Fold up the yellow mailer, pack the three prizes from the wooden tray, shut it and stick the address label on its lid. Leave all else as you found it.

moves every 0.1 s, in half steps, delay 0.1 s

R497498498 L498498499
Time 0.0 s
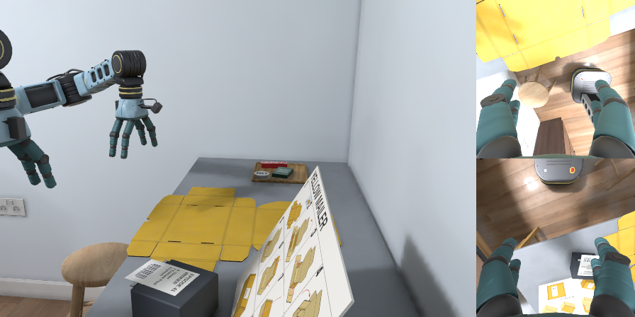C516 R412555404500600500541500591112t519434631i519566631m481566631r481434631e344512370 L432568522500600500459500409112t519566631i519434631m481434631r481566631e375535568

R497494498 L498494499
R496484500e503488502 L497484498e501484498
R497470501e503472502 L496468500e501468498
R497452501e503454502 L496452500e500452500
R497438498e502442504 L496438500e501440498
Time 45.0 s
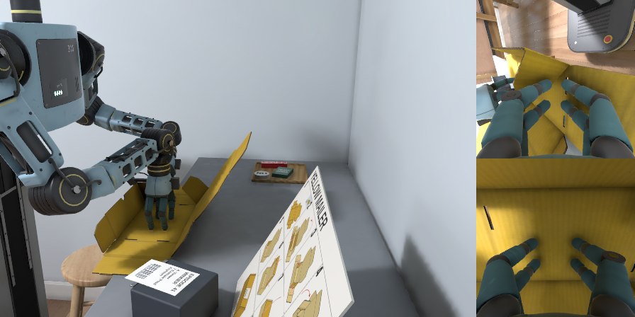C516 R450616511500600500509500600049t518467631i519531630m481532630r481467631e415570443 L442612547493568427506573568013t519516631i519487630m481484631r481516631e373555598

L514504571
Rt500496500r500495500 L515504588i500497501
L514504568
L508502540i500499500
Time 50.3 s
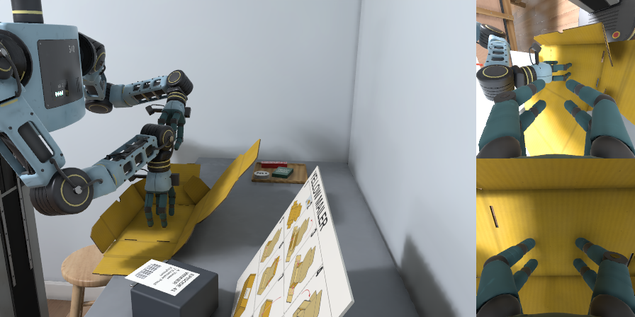C516 R450613510500600500509500600059t518462631i519537631m481537631r481463631e415570443 L451570547493568427507573568029t519522631i519477631m481477631r481522631e382547607

hold
hold
R494458484t500506500i500494500m500494500r500506500e494502494 L498502489518500497500t500506500i500494500m500494500r500506500
R487420468501500498500t500512500i500488500m500488500r500512500 L496504476535500496500t500515500i500485500m500485500r500515500
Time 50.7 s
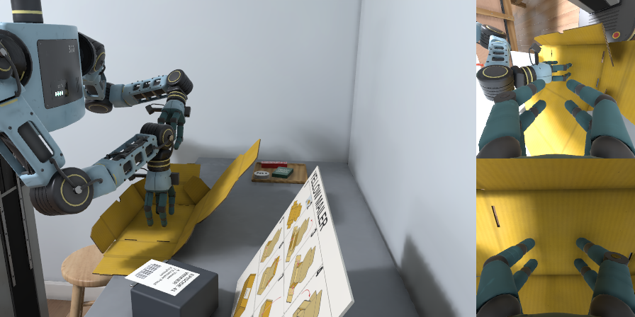C516 R450612510500600500509500600059t518462631i519538631m481538631r481463631e415570443 L451570547493568427507573568030t519524631i519477631m481477631r481523631e382547607

R483400444506500499500t500512500i500488500m500488500r500512500e499502461 L495504466551500494500
R480406423511500498500t500512500i500488500m500488500r500512500e522494420 L496504462555500495500
R481430396518500497500t500511500i500488500m500488500r500512500e525486367 L496504462556500493500
R479454376524500499500t500505500i500494500m500494500r500505500e517474324 L496508462556500493500
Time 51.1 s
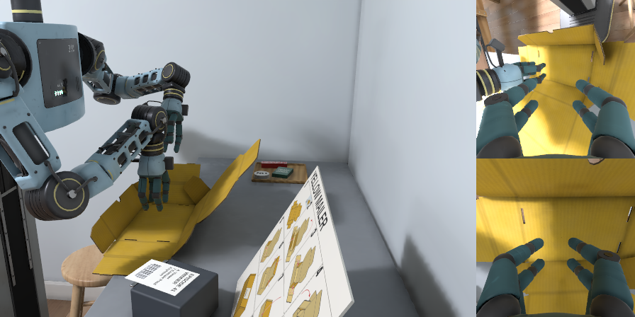C516 R448598502501600504509496600032t518477631i519525631m481524631r481476631e415571438 L451571543494585447508553584058t519538631i519463631m481463631r481536631e389540612

R481474362532500499500t500506498i500489497m500489497r500510497e492458296 L495516459556498493500
R481486358536500499500t500504500i500495500m500495500r500504500e453444290 L497528453554498494500r500501500
R489498360540500500500 L499544438551498494500
R499508367542498498500t500504499i500492497m500492497r500507498 L503560421546500494500e616588403
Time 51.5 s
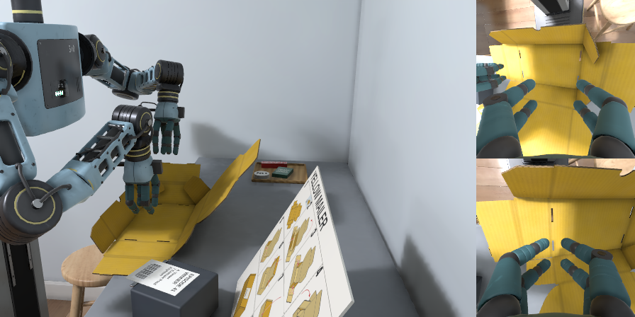C516 R446594482503598521509479597015t518484630i519515630m481515630r481484630e415566409 L450575537497597474509526596059t519538631i519462631m481462631r481537631e406536613

R515520379543498496500t500514494i500477489m500478489r500522490 L505576418539502494500e607564406
R531528392543498496500t500503499i500494498m500495498r500505498 L505590425532502494500e581548416
R551532409536500495500t500506499i500491497m500491497r500509497 L504602446524502496500
R569532428529502495500t500494503i500511505m500509504r500492504 L500608467
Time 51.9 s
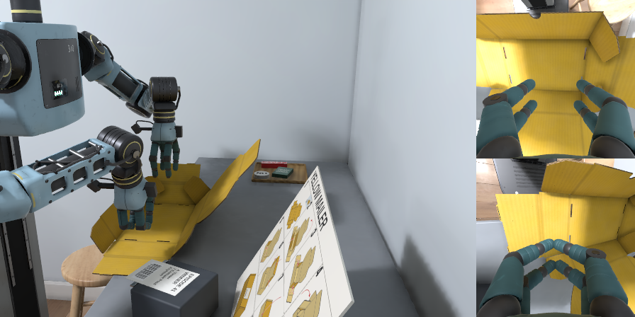C516 R449598464503590543508457590000t518491628i519505627m481506627r481493627e399553383 L452587526500600495509505599060t519538631i519462631m481462631r481538631e422549598

R588530451519502496500m500509504 L496612483
R602530470 L496614495
R605532484 L496608500500500500500
R600534495 L497596501
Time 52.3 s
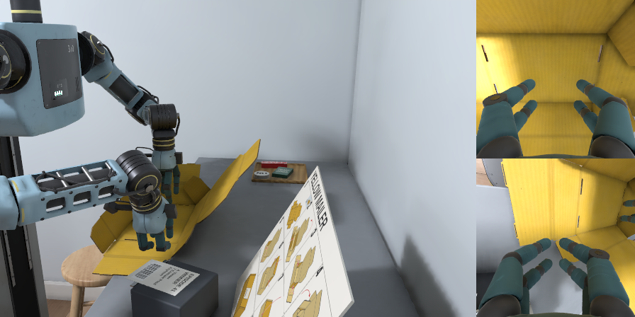C516 R462603456504585553507447585012t518486631i519514631m481514631r481486631e398550380 L452605523500600500509500600060t519538631i519462631m481462631r481538631e423554593

R582542505 L494576501
R561546515r500499500 L496556502
R536536514 L496534502
R517522511
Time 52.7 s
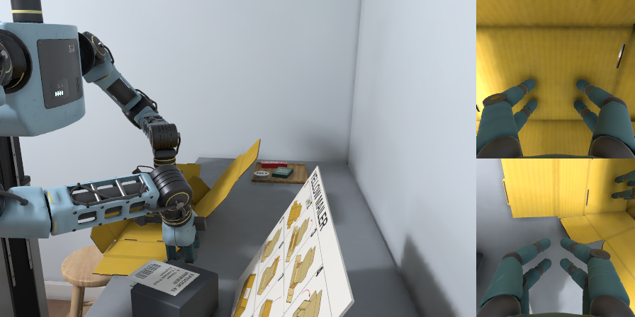C516 R475609456504584553508446584013t518486631i519515631m481515631r481485631e407555387 L452616522500600500509500600060t519538631i519463631m481462631r481538631e420556592

hold
hold
Lt500499500
Li500499500
hold
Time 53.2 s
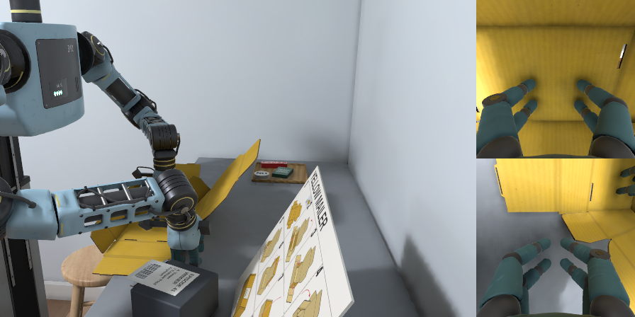C516 R477611457505585553507447584013t518486631i519515631m481515631r481485631e409557390 L452616522500600500509500600060t519539631i519463631m481462631r481538631e420556592

hold
Li500498501m500499501
R501498503
Lt500499501
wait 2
R502504515515500498500
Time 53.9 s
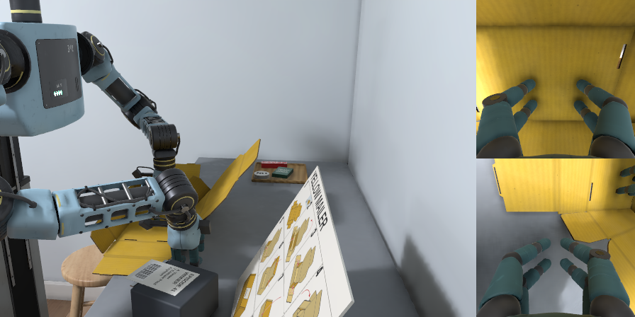C516 R477611457505585553507447584013t518486631i519515631m481515631r481485631e409557390 L452616522500600500509500600060t519538631i519462631m481462631r481538631e420556592

R502510530530500498500
R499512539540500497500 Lt500499500
R493512541540500497500
R474510541531500496500i500506502 Lt500498500m500498500
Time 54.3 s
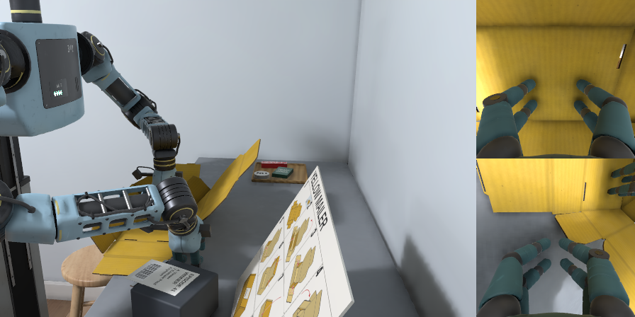C516 R477612460505578562507438578008t518486631i519510629m481515631r481485631e407559391 L452616522500600500509500600060t519538631i519463631m481462631r481538631e420556592

R455506540520500498500i500512504 Li500497500
R440502542i500517506
R431498542i500521508 Li500495501
R429494545i500523508 Lm500496500r500498500
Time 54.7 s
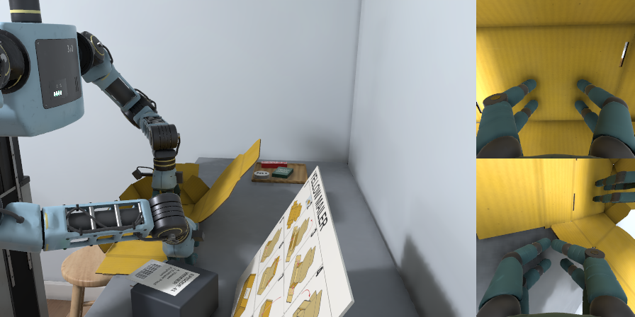C516 R472613465506569572506427568000t518486631i519502625m481515631r481485631e402561392 L452616522500600500509500600059t519539631i519464631m481464631r481539631e420556592

R433492550501500498500i500524508
R441488555i500517504 Lt500497500i500494501m500496500
R449486558i500509502 Lt500497501
R460486563i500503500 Lm500500501r500498501
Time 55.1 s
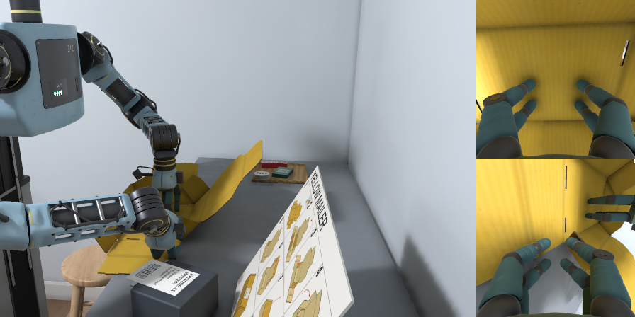C516 R462612473506568573505427568023t518486631i519524633m481515631r481485631e396561390 L452616523500600500509500600059t519538631i519463631m481461631r481539631e420556592

R469488568i500499500 Lm500501500
R482492574i500497499 Li500494501m500502500
R489496566i500495499 Lr500498500
R481506514i500494499 Lt499498500m500502500
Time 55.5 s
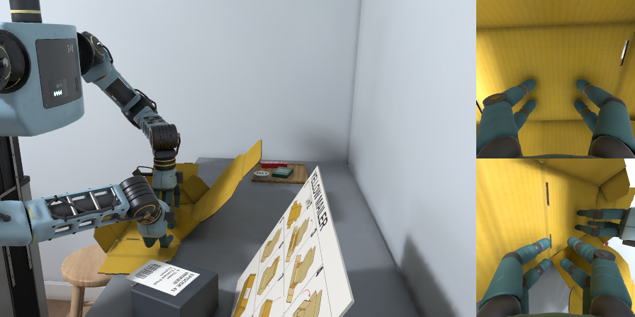C516 R457610483506568573505427568023t518486631i519525633m481515631r481485631e396563393 L452616523500600500509500600059t519538632i519463631m481460631r481538631e420556592

R467516451i500493498 Lm500501500
R451516402i500493498
R437510382
R422500387
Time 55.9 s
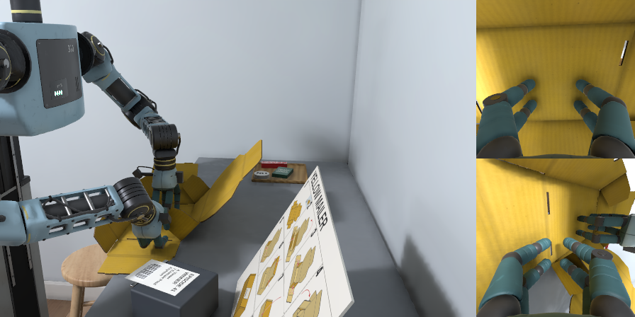C516 R453611480507568573505427568016t518486631i519518632m481514631r481485631e392561390 L452616523500600500509500600059t518537631i519462631m481462631r481538631e420556592

R407496401 Li500494500
R391494422 Li500493500
R375494443
R367496468
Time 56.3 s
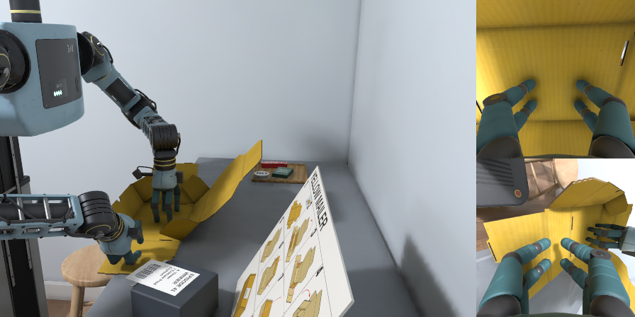C516 R439611463507568573505427568014t518486631i519515631m481515631r481485631e382546376 L452616523500600500509500600059t518538631i519463631m481462631r481538631e420556592

R363500492 Lr500498500
R379504516e477450483 Lt500499500
R403506533
R442508551
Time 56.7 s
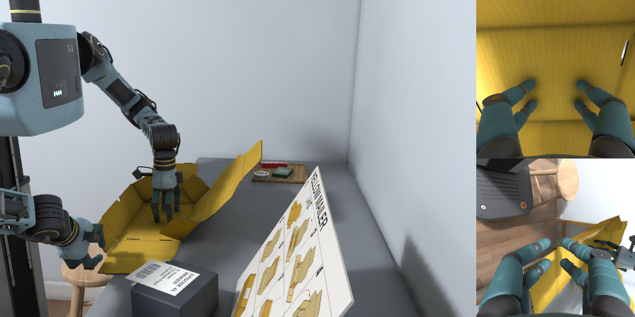C516 R419611460507568573505427568014t518485631i519515631m481515631r481485631e378530369 L452616523500600500509500600059t518538631i519462631m481462631r481538631e420556592

R477510559 Li500493501
R515508555
R543504541
R563502531
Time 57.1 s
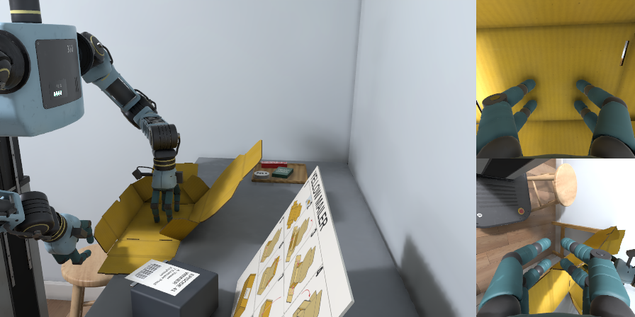C516 R412613468507568573505427568014t518485631i519515631m481515631r481485631e372537373 L452616523500600500509500600059t518538631i519462631m481462631r481538631e420556592

R574500521 Li500492501
R579498521
R577496528
R572496536
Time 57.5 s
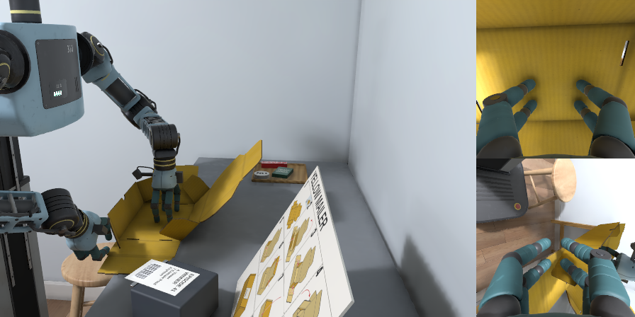C516 R422613472506568573505427568014t518485631i519515631m481515631r481485631e373546378 L452616523500600500509500600059t518538631i519462631m481462631r481538631e420556592

R565498546 Li500492500
R556498557
R546498565m500501500
R533498571
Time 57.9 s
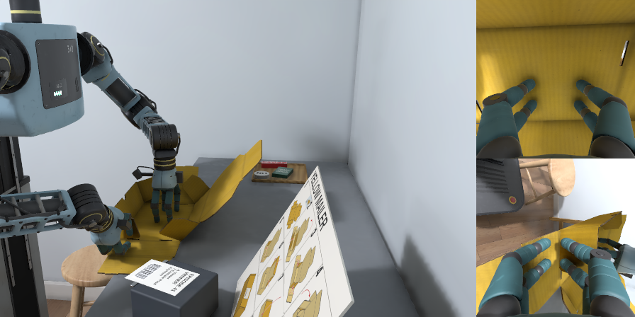C516 R434613480506568573505427568014t518485631i519515631m481514631r481485631e380559388 L452616523500600500509500600059t518538631i519462631m481462631r481538631e420556592

R521498568
R511500524
R507502471i500504501e495486485 Lt501500500
R501504427
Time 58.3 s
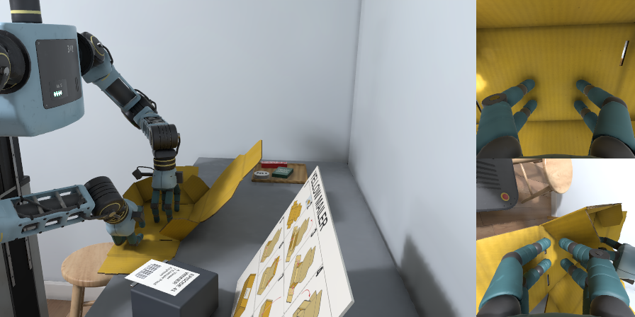C516 R437612488506568573505427568011t518485631i519512630m481515631r481485631e382563393 L452616523500600500509500600060t518538631i519461631m481462631r481538631e420556592

R500504410i500503501
R500502429i500502501
Ri500500501 Li500494501
R499500483i500499500 L497512501500500500500
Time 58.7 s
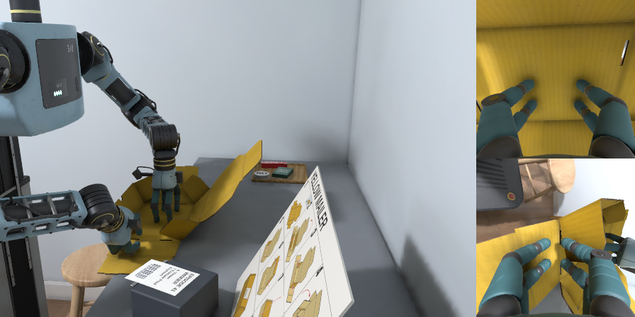C516 R438613477507568573505427568014t518485631i519516631m481515631r481485631e380557386 L452616523500600500509500600060t519538631i519461631m481462631r481538631e420556592

hold
hold
Lt500500501
hold
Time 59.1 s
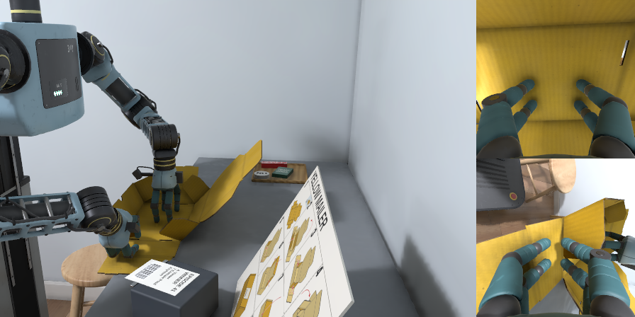C516 R438613475506568573505427568014t518485631i519515631m481515631r481485631e380555384 L452616523500600500510500600060t519538631i519461631m481462631r481538631e420556592

Li500495501
R500502500 Lr500499500
Lt499500500
R500502500
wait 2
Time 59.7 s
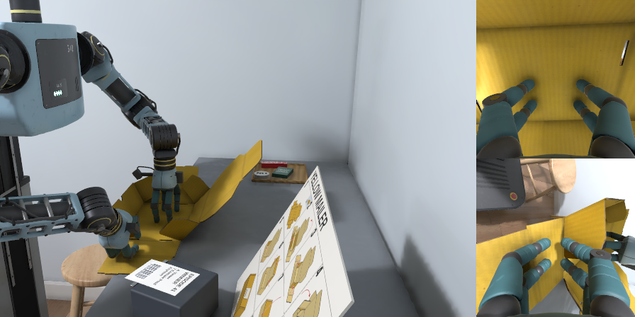C516 R437613475506568573505427568014t518485631i519515631m481515631r481485631e380555384 L452616523500600500509500600060t519538631i519461631m481462631r481537631e420556592

R493488458500498500500t500491500i500508500m500508500r500492500
R486478418500496500500 Li500495500r500501500
R473474386500494500500
R461480378500494500500 Li500496500
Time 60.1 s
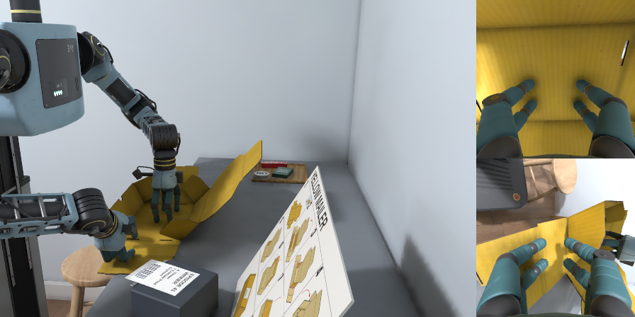C516 R436611467506568573504427568027t518478631i519521631m481521631r481479631e380551381 L452616523500600500509500600060t518538631i519461631m481462631r481537631e420556592

R450492385e496370436
R445506399
R454524426
R468540454 Lr500501500
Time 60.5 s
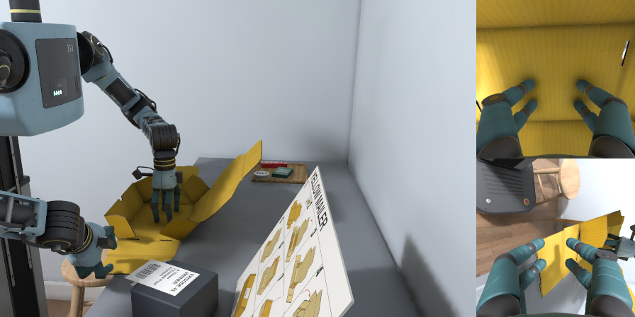C516 R429610449504568573503427568031t518477631i519523631m481523631r481477631e378531370 L452616523500600500509500600060t518538631i519462631m481462631r481537631e420556592

R482546487 Li500496501
R492544509
R497530531 Lm500499501
R501516548
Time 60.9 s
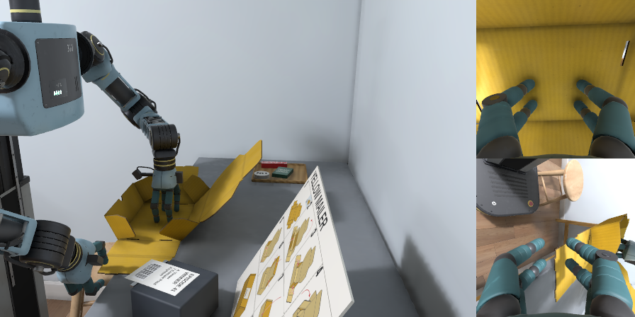C516 R426617447504568573503426568031t518477631i519523631m481523631r481477631e376531370 L452616523500600500509500600060t518538631i519462631m481462631r481538631e420556592

R502506556
R502498556
R503482544
R506466532 Lm500498500
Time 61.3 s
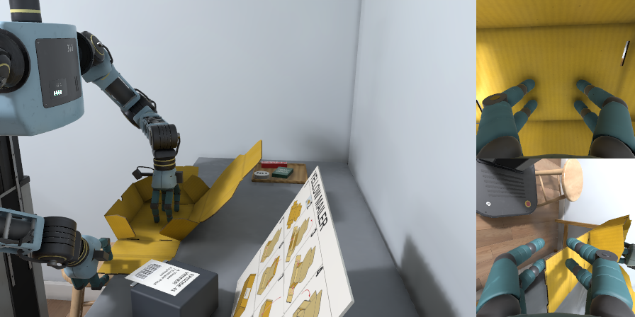C516 R426618455504568573503427568031t518477631i519523631m481523631r481477631e375538373 L452616523500600500509500600060t518538631i519462631m481462631r481538631e420556592

R516452520
R529446514
R545442512
R558442513 Lt500499500
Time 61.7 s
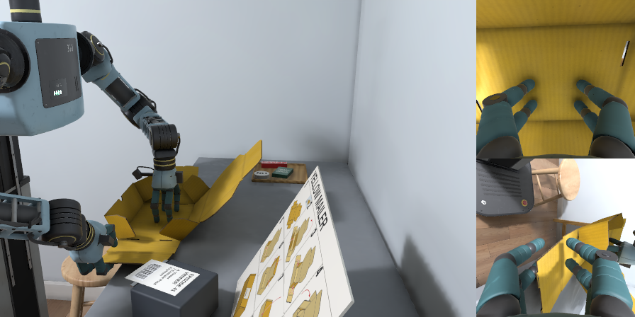C516 R429611458504568573503427568031t518477631i519523631m481523631r481477631e377537372 L452616523500600500509500600060t518538631i519462631m481462631r481538631e420556592

R568442517 Lt500499501
R573442520
R566440527t500501500r500501500
R555436537 Li500497500
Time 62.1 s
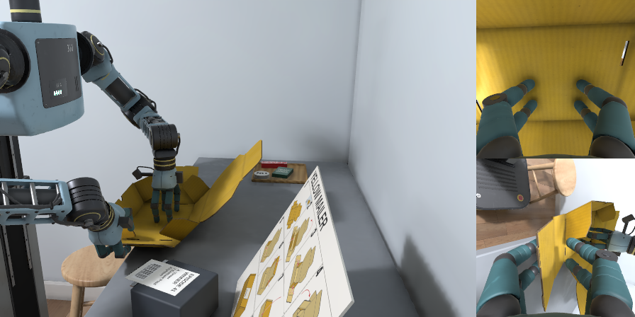C516 R439602460504568573503427568031t518476631i519523631m481523631r481476631e381540373 L452616523500600500509500600060t518538631i519462631m481462631r481538631e420556592

R540434549 Lm500498500
R525434561500500500500r500502500
R516436572
R508444581t500502501
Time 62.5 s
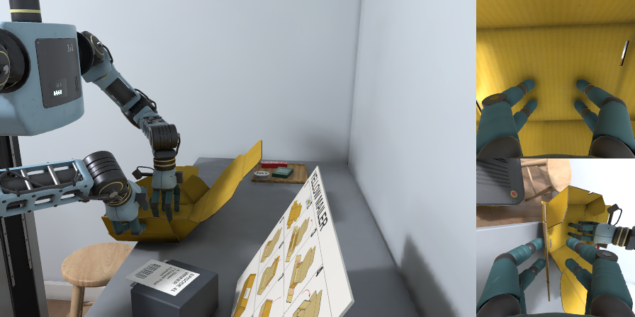C516 R445592468504568573503427568031t518476631i519523631m481523631r481476631e387545376 L452616523500600500509500600060t519538631i519462631m481462631r481538631e420556592

R507454587r500502500
R506462591 Lt500499500
R504472595t500501500
R503478592t500501499
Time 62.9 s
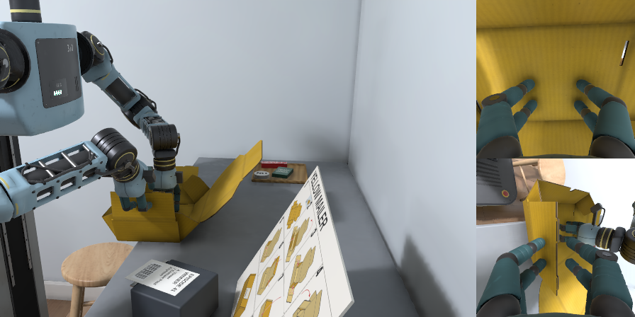C516 R446585481504568573503427568030t519477632i519523631m481523631r481477631e393554383 L452616523500600500509500600060t519538631i519461631m481462631r481538631e420556591

R501486569 Lm500497500
R500492540 Li500498501
Rr500501499
hold
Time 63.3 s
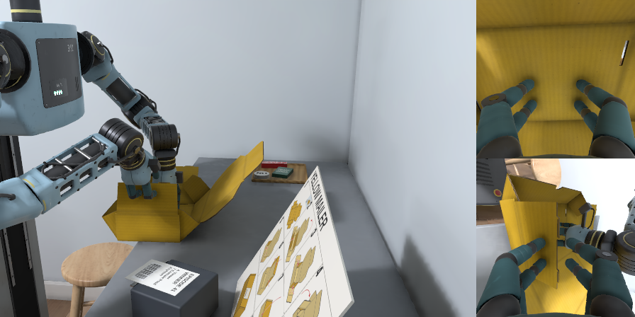C516 R447583491504568573503427568030t519478631i519523631m481523631r481477631e399561392 L452616523500600500509500600060t519538631i519461631m481462631r481538631e420556592

hold
Lm500499501
Rt500499500r500499500 Li500498501m500500501
Rt500493502i500506502m500506502r500493503
Rt500480503i500520503m500520503r500479504 Lm500501500
Rt500469502i500534502m500534502r500470503
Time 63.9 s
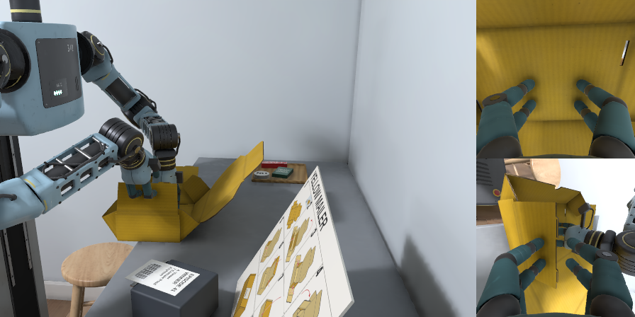C516 R447583492504568573503427568037t518473632i519526632m481526632r481474632e399561392 L452616523500600500509500600060t519538631i519462631m481460631r481538631e420556592

Rt500468498i500536498m500536498r500464498
Rt500477497i500526497m500526497r500473497 Lm500502500
Rt500487498i500514497m500514497
Rt500494499i500506498r500491497
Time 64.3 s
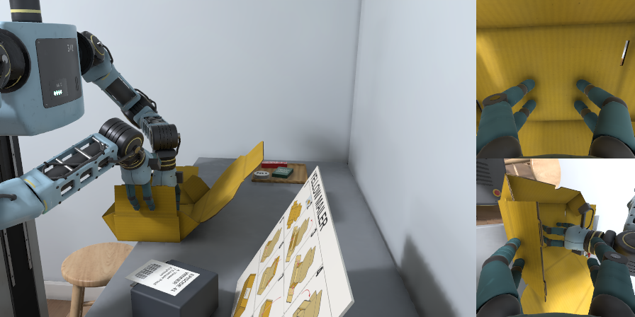C516 R447583492504568573503427568108t518438632i519562632m481562632r481438632e399561392 L452616523500600500509500600060t519538631i519462631m481460631r481538631e420556592

Rt500497499r500495498 Li500499500m500503500
hold
Rr500501500
Lt500498500m500503500
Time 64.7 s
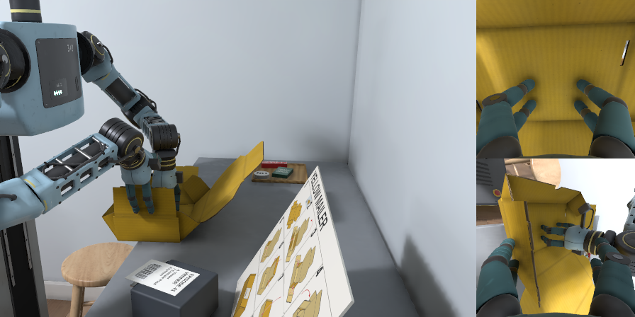C516 R447583492504568573503427568112t518433631i519566631m481565631r481432630e399561392 L452616522500600500509500600060t519539631i519462631m481461631r481538631e420556592

R499500494i500494500m500495500r500508501 Lm500504500
R496498462497500501500t500501501i500488500m500489500r500514501
R491498421493500500500i500488500m500489500r500501501
R485498389490500501500i500489499m500490499r500497500e455428417
R485500374487500501500i500489500m500490499
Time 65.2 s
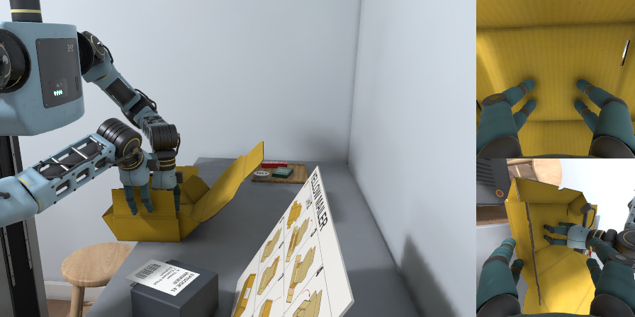C516 R446583487504569572503428569107t518433631i519556631m481557632r481440631e397559388 L452616522500600500509500600060t519538631i519462631m481461631r481538631e420556592

R484508372486498500500i500488496m500490499 Lm500505500
R486518373486498500500i500488489m500488492 L496506502r500500501
R489530375486498500500t500506501i500490496m500489496r500509502 L496470502t500497501
R490542380486500500500t500518503i500482502m500480500r500527504 L496428502
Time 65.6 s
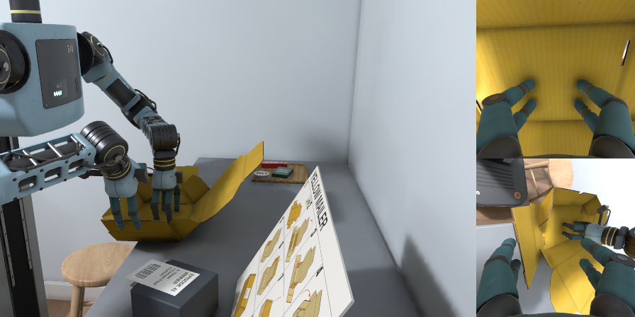C516 R444584467504574567503433574093t518433631i519542628m481545630r481434631e390543374 L452616522500600500509500600060t519539631i519462631m481461631r481538631e420556592

R493552396487500501500t500510499i500499495m500497493r500510500 L500390507t500499500m500501500
R492562415488500500500t500507498i500502494r500506498 L499378516t500501500i500501500m500498500
R495570440t500505498m500506493r500502497 L502390534t500502500m500497500
R496574465493500500500t500510499r500507498 L506410558500498500500t500502500
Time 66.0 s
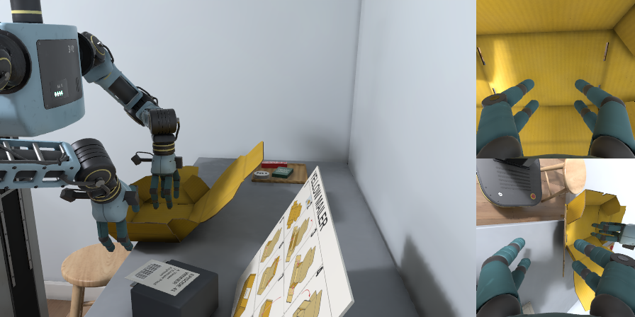C516 R443591449503578562504438578072t518447632i519535623m481535623r481449633e387525367 L452603523501600500509500600059t519536631i519461631m481465631r481538632e422554593

R498578485t500511493r500510492 L510436585500496500500
R497578498t500511491i500498499m500498499r500510492 L514456608
R495558504t500511501i500486496m500486496r500519500 L517472627502494501500
R497534505t500498502i500501500m500501500r500500499 L518480629502494501500
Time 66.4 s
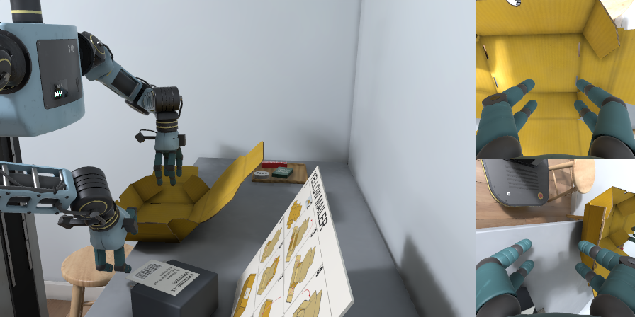C516 R443605445503580561504439579059t519461625i519537620m481537620r481461626e384534370 L454591537501600500508500600060t519538631i519462631m481462631r481538632e417541606

Rt500500496i500502501m500502501r500499496 L513488596
Rt500506495i500495499m500495499r500507496 L507492556
Rt500516495i500482494m500482494r500521494
Rt500499500i500501500m500501500r500499500
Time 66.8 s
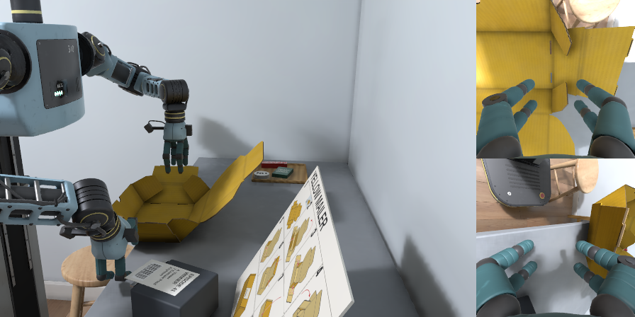C516 R443608445503580560504440580054t519463624i519534620m481534620r481465624e384535371 L456589550500600500505500600060t519538631i519462631m481462631r481538632e412532613

Rt500493497i500510502m500510502r500491497
Ri500514503
hold
hold
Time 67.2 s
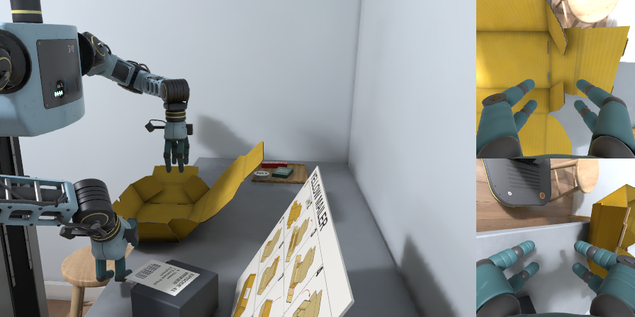C516 R443608445503580560504440580055t519463621i519535620m481535620r481465622e384535371 L456589551500600500505500600060t519538631i519462631m481462631r481538632e412531613

R497498501 L497500501
hold
hold
L497500501
hold
R498500499 L497500501
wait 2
L508522505
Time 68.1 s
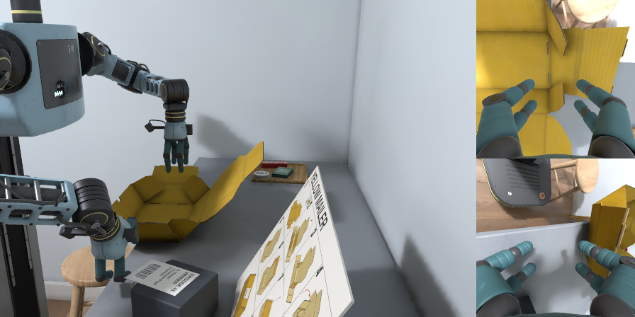C516 R443608445503580560504440580060t519462620i519538620m481537620r481462620e384535370 L456589552500600500505500600060t519538631i519462631m481462631r481538632e411531613

L517546511
L524564515
L525568516
L519550512
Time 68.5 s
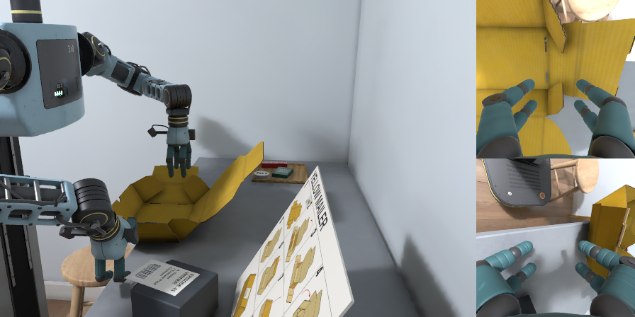C516 R443608445503580560504440580060t519462620i519538620m481537620r481462620e384535370 L459596553500600500505500600060t519538631i519462631m481462631r481538632e411534612

hold
L502512504
hold
hold
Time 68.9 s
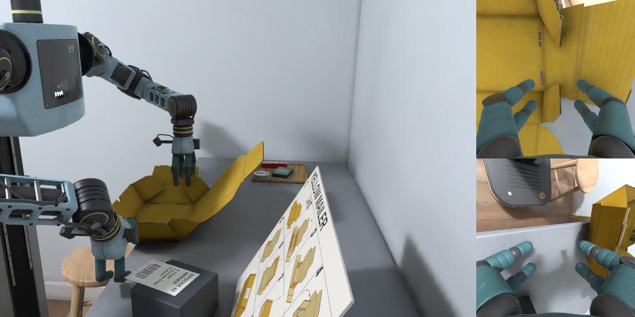C516 R443608445503580560504440580060t519462620i519538620m481537620r481462620e384535370 L461601554500600500505500600060t519538631i519462631m481462631r481538632e412535612

hold
Lm500508500r500491500
Lm500508501r500490501
Lm500514499r500486499
Lm500514498r500486498
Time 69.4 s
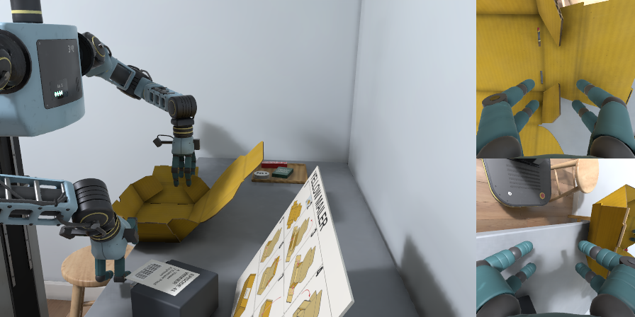C516 R443608445503580560504440580060t519462620i519538620m481537620r481462620e384535370 L461601554500600500505500600060t519538631i519462631m481467631r481533632e411535612

Lm500514497r500486497
Lm500513497r500486497
Lm500513496r500487496
Lm500513495r500487495
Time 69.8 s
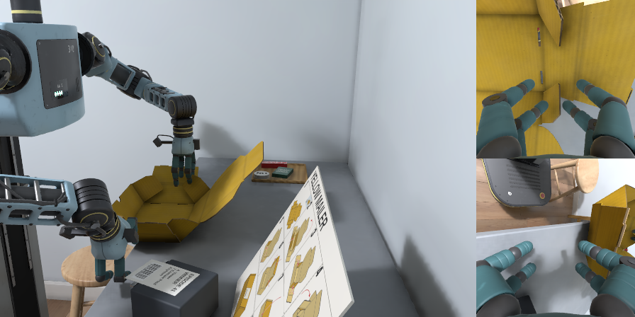C516 R443608445503580560504440580060t519462620i519538620m481537620r481462620e384535370 L461601554500600500505500600060t519538631i519462631m481482629r481517630e411535612

Lm500513495r500487495
Lm500512495r500488494
Lm500512494r500488494
hold
